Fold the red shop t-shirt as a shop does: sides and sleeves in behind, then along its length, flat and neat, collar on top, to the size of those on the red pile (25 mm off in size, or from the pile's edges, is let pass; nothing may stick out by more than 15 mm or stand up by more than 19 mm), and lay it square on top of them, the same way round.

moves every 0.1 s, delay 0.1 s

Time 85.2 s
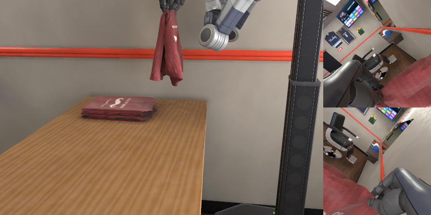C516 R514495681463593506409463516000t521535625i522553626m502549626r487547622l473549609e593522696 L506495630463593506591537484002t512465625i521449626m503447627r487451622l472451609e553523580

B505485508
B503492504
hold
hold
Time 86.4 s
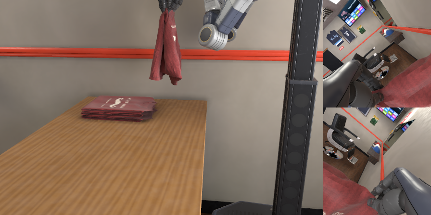C516 R513495683463593506408463515000t521535625i522553626m502548626r487547622l473549609e592522700 L505495633463593506592537485002t512465625i521449626m503447627r487451622l472451609e553523583

hold
hold
hold
hold
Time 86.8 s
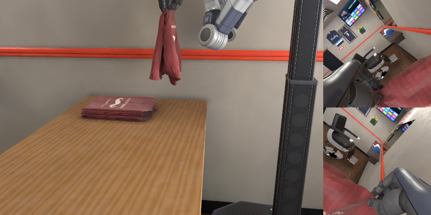C516 R513495683463593506408463515000t521535625i522553626m502548626r487547622l473549609e592522700 L505495633463593506592537485002t512465625i521449626m503447627r487451622l472451609e553523583

hold
hold
hold
hold
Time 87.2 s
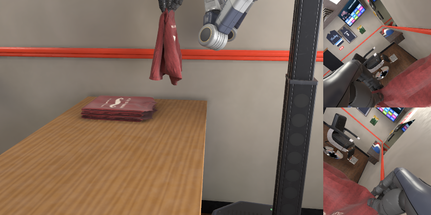C516 R513495683463593506408463515000t521535625i522553626m502548626r487547622l473549609e592522700 L505495633463593506592537485002t512465625i521449626m503447627r487451622l472451609e553523583

hold
hold
hold
R505499499 L504499499
